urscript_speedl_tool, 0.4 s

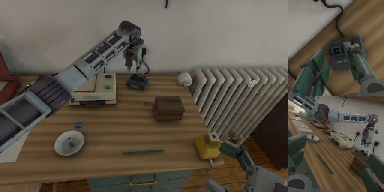R 221 408 199, -81 7 58, 58 -8 81, 112. L -15 484 760, 11 94 32, 95 0 -32, 40. Camera 603, 5 67 74, 100 -8 0

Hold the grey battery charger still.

speedl(in_tool([-0.016, -0.002, 0.001, 0.00, 0.00, 0.00]), a=5) # right
rq_move(0) # right
speedl(in_tool([0.001, 0.001, 0.001, 0.00, 0.00, 0.00]), a=5) # left
rq_move(164) # left
